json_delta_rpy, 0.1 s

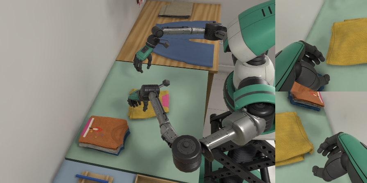R 544 -265 148, 1 0 -100, 69 73 1, 34, tips 15 22 124, 21 71 125, 4 72 125, -12 72 121, -28 74 109. L 510 24 142, -1 0 -100, -71 71 0, 34, tips 15 -22 124, 21 -71 125, 4 -72 125, -13 -72 122, -27 -74 109. Base. Camera 312 877 1067, 18 -71 -68, -98 -19 -6

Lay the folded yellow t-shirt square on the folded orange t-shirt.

{"right": {"position": {"x": 7.6, "y": 6.9, "z": -3.5}, "rotation": {"roll": -0.4, "pitch": 0.0, "yaw": 2.9}, "grip": 0.36}, "left": {"position": {"x": 5.6, "y": -5.3, "z": -4.2}, "rotation": {"roll": 0.1, "pitch": 0.0, "yaw": -2.1}, "grip": 0.36}}
